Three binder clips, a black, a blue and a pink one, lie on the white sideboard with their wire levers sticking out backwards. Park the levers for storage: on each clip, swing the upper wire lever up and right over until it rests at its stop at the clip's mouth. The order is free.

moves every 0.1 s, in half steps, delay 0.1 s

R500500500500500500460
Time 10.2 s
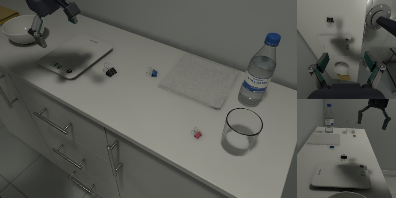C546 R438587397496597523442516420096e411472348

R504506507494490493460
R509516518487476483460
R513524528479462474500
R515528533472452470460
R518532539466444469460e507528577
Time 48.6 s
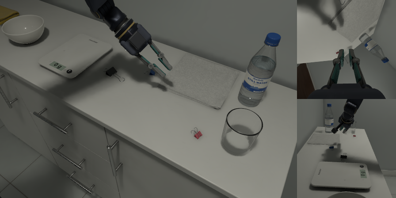C546 R510609382567567468574440531014e463509359

R544510396549572475500e522504441
R540520405543566475500e522514449
R535528417537562476500e524524457
R525536436532552478500
R516538457526542481500
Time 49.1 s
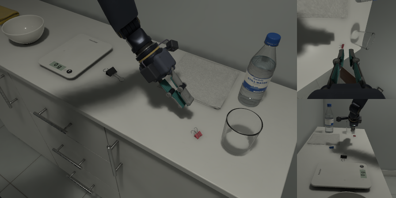C546 R520614359560568457559427466014e468512348

R509526477516524488500
R502508493505508497500
R500500500
hold
R500504500498500500500
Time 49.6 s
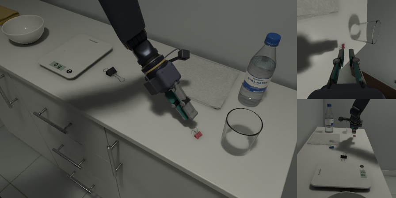C546 R522619355558568455548427451014e471517345

R504520493498504500500
R511536487498506500500
R517534485
R517524485
R512514489
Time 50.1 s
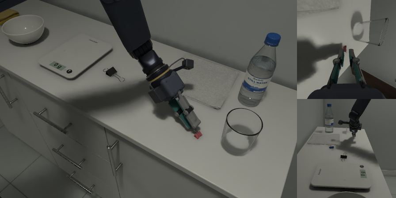C546 R524625352556568453547427451014e473522346

R507508494500500502486
hold
R500500500500500500500
hold
hold
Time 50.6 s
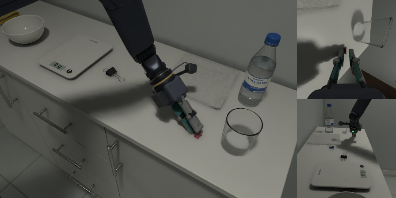C546 R526627351556568453547427451014e474524345

hold
hold
hold
hold
hold
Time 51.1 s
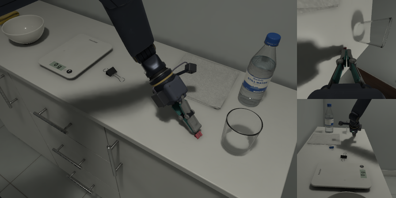C546 R526627351556568453547427451000e474524345

R500500500502502501500
R499490496511508510500
R500480494523518519500
R503480489535524526500e495474429
R503486487543528531500e495486413
